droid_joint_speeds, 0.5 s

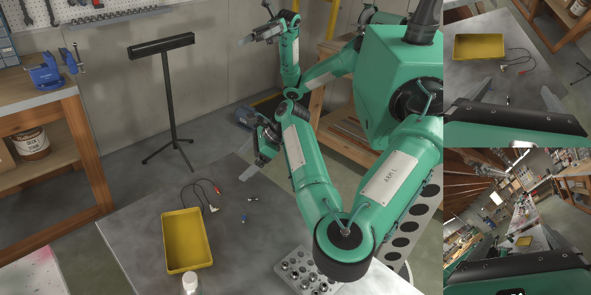R joints 38 28 -5 137 -112 70 32, 508 -126 408, 58 81 -7, 71 -55 -43, 110. L joints 68 53 -73 137 -137 95 82, 510 205 148, 59 4 -80, 8 -100 1, 110. Torso joints 657. Camera 488 916 750, 10 -79 -61, -99 -11 -1

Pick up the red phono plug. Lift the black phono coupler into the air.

[0.00, 0.00, 0.00, 0.00, 0.00, 0.00, 0.00, 0.00, 0.19, -0.01, -0.54, 0.12, -0.26, 0.06, 0.53, 0.00, -0.001]
